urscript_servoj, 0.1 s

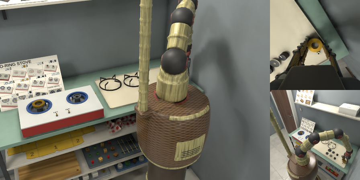R joints 40 44 32 77 0 28 -5, 502 -391 35, 0 1 -100, -58 -82 0, 58. Torso joints 408. Base. Camera -943 639 1079, 76 -34 -55, -40 -92 1
servoj([0.6940, 0.7707, 0.5542, 1.3392, 0.0060, 0.4802, -0.0822])
rq_move(143)
set_torso([0.408])
set_base([0.000, 0.000, 0.0000])

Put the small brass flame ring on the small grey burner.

servoj([0.6952, 0.7556, 0.5537, 1.3492, 0.0090, 0.4857, -0.0859])
rq_move(165)
set_base([0.000, 0.000, 0.0001])
